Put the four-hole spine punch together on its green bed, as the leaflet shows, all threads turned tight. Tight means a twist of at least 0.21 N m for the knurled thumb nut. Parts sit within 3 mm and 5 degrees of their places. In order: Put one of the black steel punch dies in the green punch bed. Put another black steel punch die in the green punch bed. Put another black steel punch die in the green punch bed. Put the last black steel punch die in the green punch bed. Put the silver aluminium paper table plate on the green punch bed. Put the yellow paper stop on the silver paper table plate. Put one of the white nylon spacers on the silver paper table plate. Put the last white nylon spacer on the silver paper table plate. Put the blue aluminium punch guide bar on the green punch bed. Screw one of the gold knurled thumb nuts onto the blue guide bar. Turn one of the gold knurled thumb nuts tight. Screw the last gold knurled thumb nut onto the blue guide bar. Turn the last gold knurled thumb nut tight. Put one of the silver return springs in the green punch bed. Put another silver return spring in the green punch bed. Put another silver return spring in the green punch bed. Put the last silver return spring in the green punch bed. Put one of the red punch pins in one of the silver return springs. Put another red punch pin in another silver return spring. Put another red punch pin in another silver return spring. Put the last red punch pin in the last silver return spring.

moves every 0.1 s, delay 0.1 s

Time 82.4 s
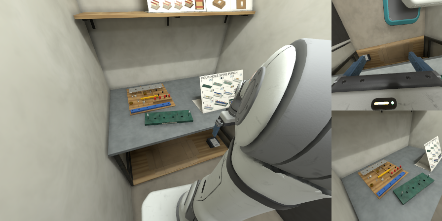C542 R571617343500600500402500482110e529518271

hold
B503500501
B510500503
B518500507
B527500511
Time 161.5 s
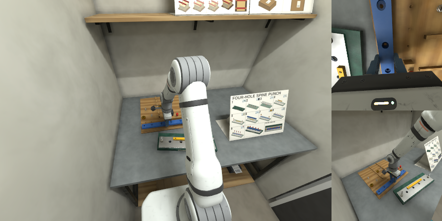C542 R501660396500600500482500598034e517536329

R524474462500509500500
R527478457500511500500
R525482459499512500500
R521490467499508500500
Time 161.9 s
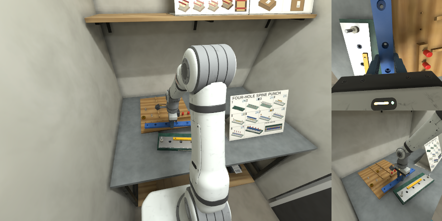C542 R511650381499600501496499600034e524526312

R515497476499504500500
R508501488
R503501496
hold
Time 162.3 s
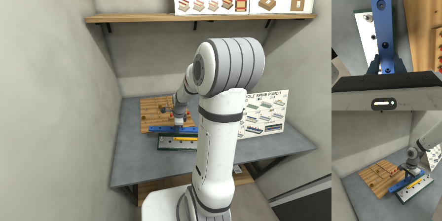C542 R516649372499600500502500600034e526524308

hold
R500498500
hold
R502498499
R510499493
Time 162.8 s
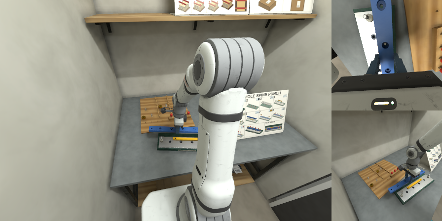C542 R517649372499600499502501600034e526524308

R519499486
R526499482501500500500
R528500481
R524502483
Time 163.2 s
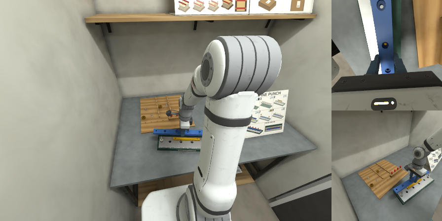C542 R527650365499600500502500600034e530522303

R519504487
R510508493
R503510498
R500506500
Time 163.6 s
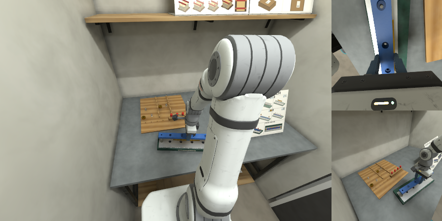C542 R532653362499600500502500600034e531522303

R500501499
hold
hold
R500503500
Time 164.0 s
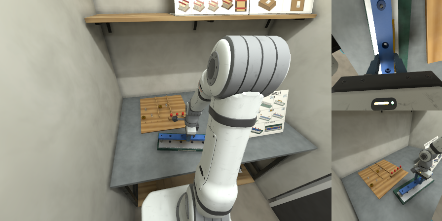C542 R532654362499600500502500600034e531522304

R500508500
R500511500
R500510500
R500505499
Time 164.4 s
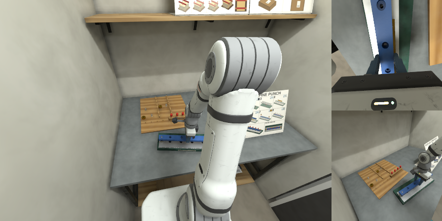C542 R532659362499600500502500600034e531524308

hold
hold
R500503500
R500508500500500500510
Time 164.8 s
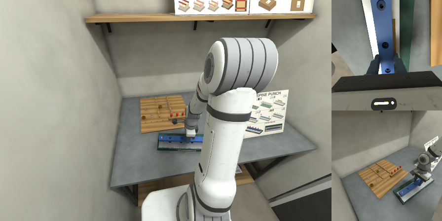C542 R532660362499600500502500600034e531524309

R500506500500500500507
R500501500
hold
R500498500
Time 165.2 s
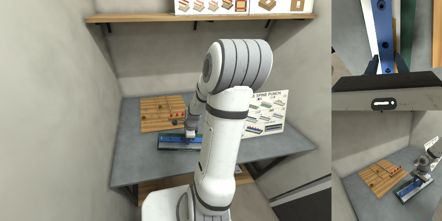C542 R532661362499600500502500600041e531525311

R500488500
R498479501
R490479507500497500500
R482485513500491500500
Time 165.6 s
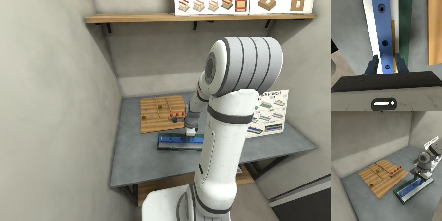C542 R530654363499600501500499600041e531523306

R480493515500477500500
R480498515500464500500
R475501519500458500500
R468503524500456500500
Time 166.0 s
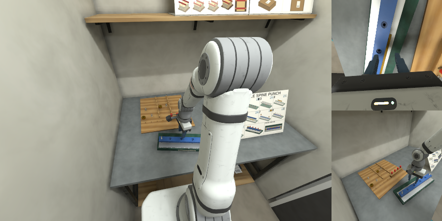C542 R520653370500600500455499589041e527524309

R465504526500456500500
R465504527500456501500
R465503527500456501500
R465503526500456500500
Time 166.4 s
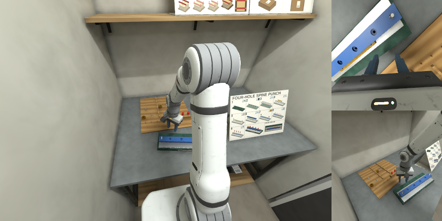C542 R505654382500600500409500542041e520529318

R465504526501456500500
R465504526500456501500
R464503527500456501500
R464503527500456501500
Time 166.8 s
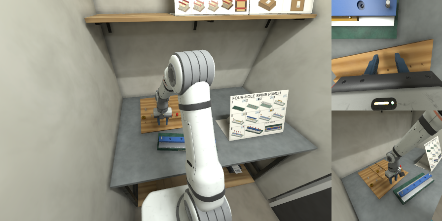C542 R489656393500600500403500477041e512536327

R465504526501456500500
R465504526501455500500
R465504526500455501500
R466504527500456501500
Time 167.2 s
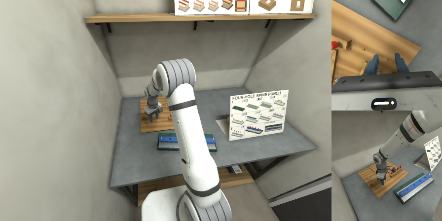C542 R474658404500600500438500421041e504544336

R467503525501456500500
R470503522501457500500
R476503517500459501500
R483504514500465501500
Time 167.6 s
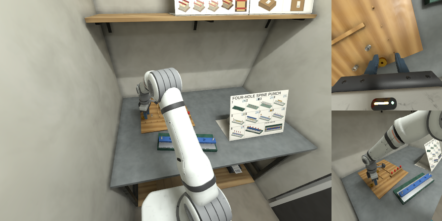C542 R461659414500600500498500400041e497553342

R483507513501479500500
R482510512
R489508508500499500500
R497503503
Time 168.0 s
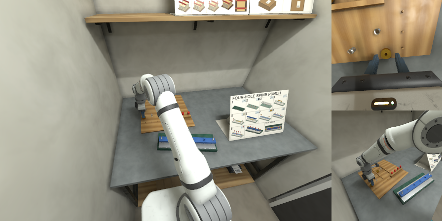C542 R455663418501600500517500401041e493560345

hold
hold
hold
hold
R501507500
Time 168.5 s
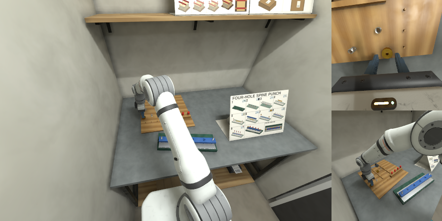C542 R455663418500600500517500401041e493560346

R501514499
R500517499
R500514500
R500509500
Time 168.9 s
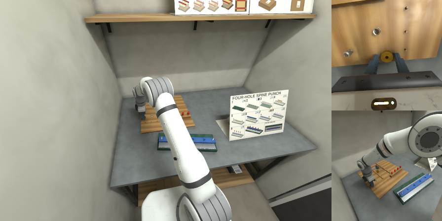C542 R455669418500600500517500401041e492563347

hold
hold
R500499499500500500479
hold
hold
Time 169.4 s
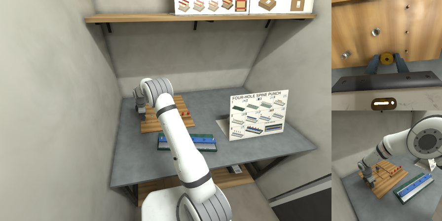C542 R455670418500600500517500401041e492563348

hold
hold
hold
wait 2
R503488496
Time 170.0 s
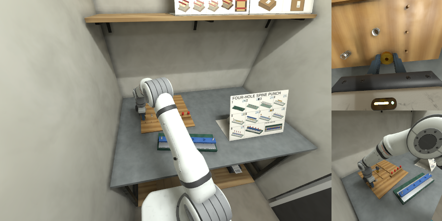C542 R455670418500600500517500401031e492563348

R507478489500498500500
R515474476500488500500
R523477464500478500500
R528480455500474500500
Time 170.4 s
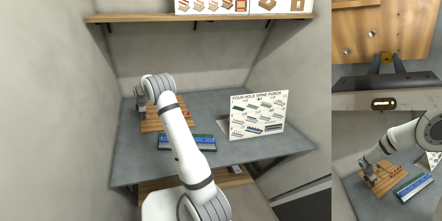C542 R459662411500600500529500404031e497551339

R531482450500473500500
R532483449500473500500
R532482449499473500500
R532482448499472499500
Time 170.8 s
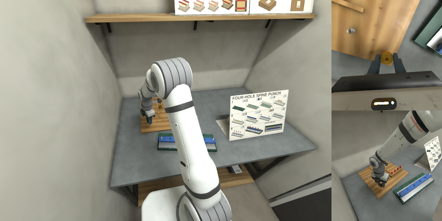C542 R473654390499600501564501423031e506534323

R532483449500472499500
R530485453500471499500
R526488459499471499500
R520495468499481500500
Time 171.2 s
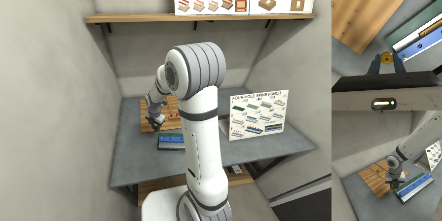C542 R486647369500600501590501457031e516524305

R514500477499493500500
R508502488
R502502496
hold
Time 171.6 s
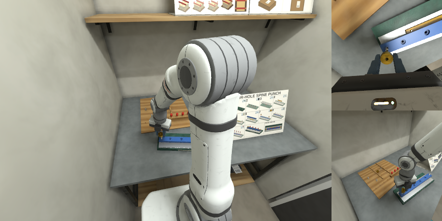C542 R492647361500600500595500467031e518522301

hold
hold
R502504504
R503509507
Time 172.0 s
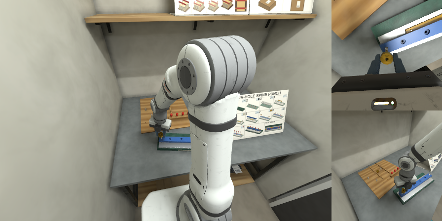C542 R492648361500600500595500467031e518523302

R502513506
R501512502
R500507500
hold
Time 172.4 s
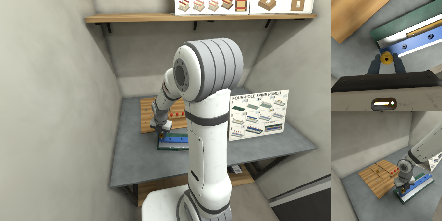C542 R492653363500600500595500467031e517524306

hold
hold
R500505500
R500510500500504500500
R500508500500523500500
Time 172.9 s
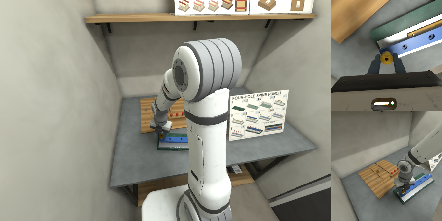C542 R492655363500600500594500467031e516525308

R500503499500543500500
R500500500500552500500
R500500500500554500500
R500500500500555500500
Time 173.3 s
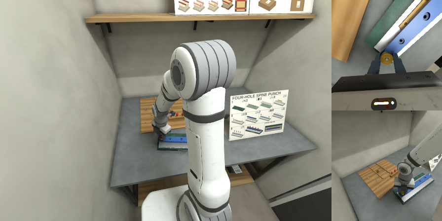C542 R492656363500600500557500418031e516525308

R500500500500555500500
R500500500500555500500
R500500499500555500500
R500500499500555500500
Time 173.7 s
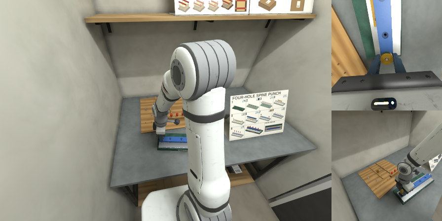C542 R492656363500600500478500402031e516525308

R500500499500554500500
R500500499500554500500
R500500499500555500500
R500500499500555500500
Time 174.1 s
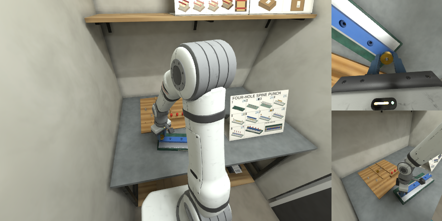C542 R492656363500600500414500449031e516525308

R500500499500555500500
R499500500500555500500
R499500500500555500500
R499500500500555500500
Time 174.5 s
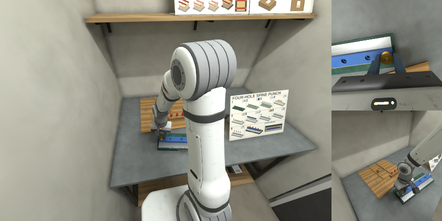C542 R492656363500600500404500529031e515525308

R499500500500555500500
R499500500500554500500
R499501500500554500500
R499501500500555500500
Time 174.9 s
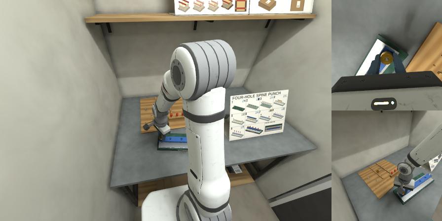C542 R492656363500600501456499590031e515525308

R499501500500555500500
R500501500500555500500
R500501500500555500500
R500501500500555500500
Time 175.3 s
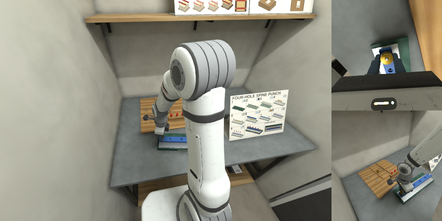C542 R492656363500600501536499593031e515525309

R500501500500551500500
R500501500500532500500
hold
hold
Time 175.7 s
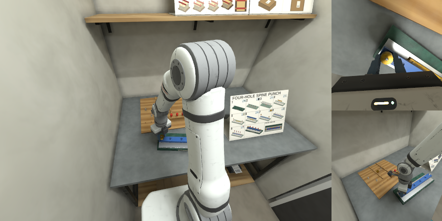C542 R492656363500600500582500557031e515525309

R500500500500500500500
hold
R500501500500500500510
hold
hold
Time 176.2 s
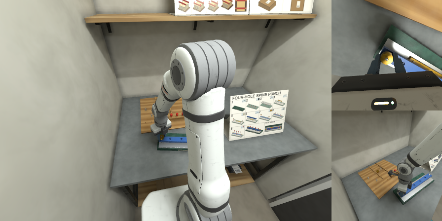C542 R492656363500600500582500557037e515525309

hold
R500499500500496500500
R500499500500476500500
R500500500500455500500
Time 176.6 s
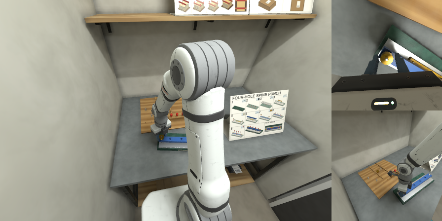C542 R492656363500600500573500568041e515525309

R500500500500446500500
R500500500500444500500
R500500500500443500500
R500500500500443500500
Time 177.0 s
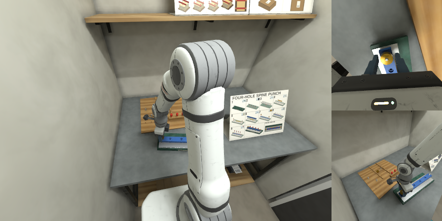C542 R492656363500600501499499600041e515525309

R500500500499444500500
R500499500499444500500
R500500500500444500500
R500500500500444500500
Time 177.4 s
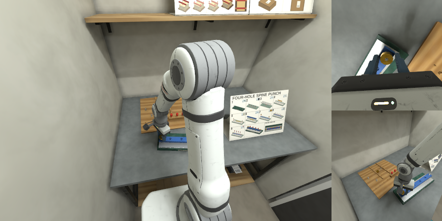C542 R492656363500600500424500565041e515525309

R500500500500444500500
R500500500500444500500
R500499500500444500500
R500499500500443500500
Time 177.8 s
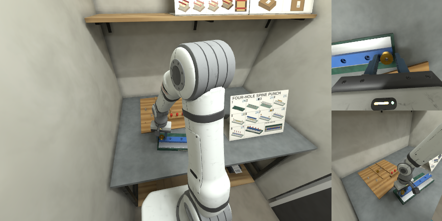C542 R492656363500600501401500487041e515525309

R500500500500443500500
R500500500500444500500
R500500500500444500500
R500500500500444500500
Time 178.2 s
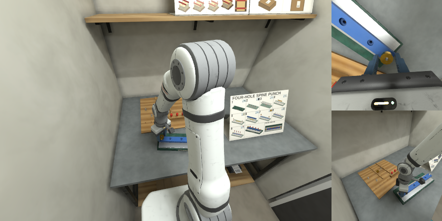C542 R492656363500600501444500417041e516525309

R500500499500444500500
R500500500500444499500
R500500500500444499500
R500500500500444500500
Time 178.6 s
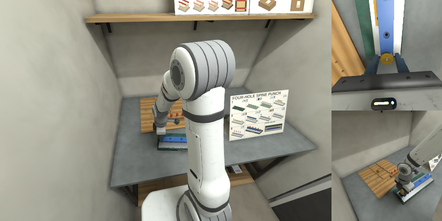C542 R492656363500600500525500403041e515525309

R500500500500443500500
R500499500500443500500
R500499500500444500500
R501500500500448500500
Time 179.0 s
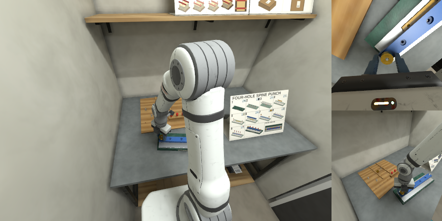C542 R492656363500600500589500455041e515525309

R500500500500467500500
R500500500500488500479
hold
hold
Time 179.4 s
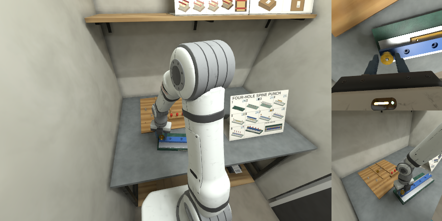C542 R492656363500600501599500483036e515525309

hold
hold
hold
R500500500500504500500
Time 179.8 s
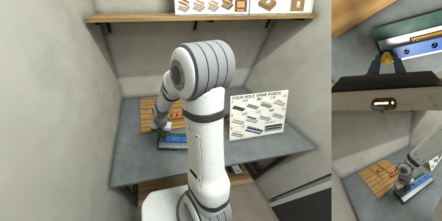C542 R492656363500600501598500482031e515525309

R500500500500524500500
R500500500500545500500
R500500500500554500500
R500500500500556500500
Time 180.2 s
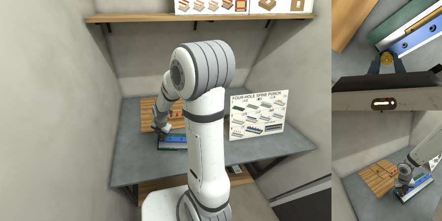C542 R492656363500600500575500433031e515525309

R499500500500556500500
R499500500500556500500
R499500500500556500500
R499500500500556500500
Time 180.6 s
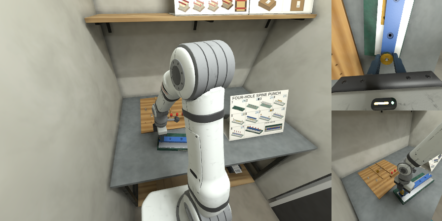C542 R492656363500600500500500400031e515526309

R499500500500557500500
R499500500500557500500
R499500500501556500500
R499500500501556500500
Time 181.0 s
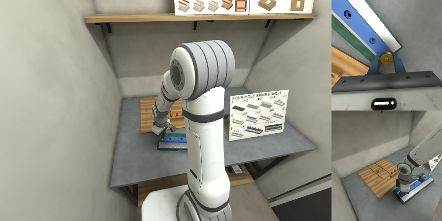C542 R492656363500600500425500434031e515525309

R500500500500556500500
R500500500500556500500
R500500500500557500500
R500500500500557500500
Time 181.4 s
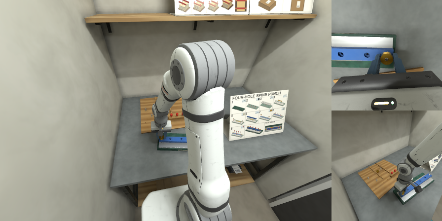C542 R492657363500600500401500512031e515526309

R500500500500556500500
R500500500500556500500
R500500500500556500500
R500500500500556500500
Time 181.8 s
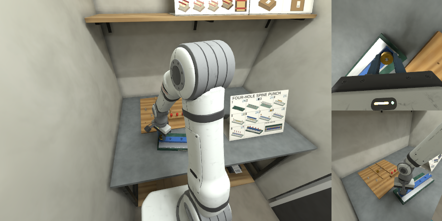C542 R492657363500600500443500582031e515526309

R500500500500556500500
R500500500500557500500
R500500500500557500500
R500500500500556500500
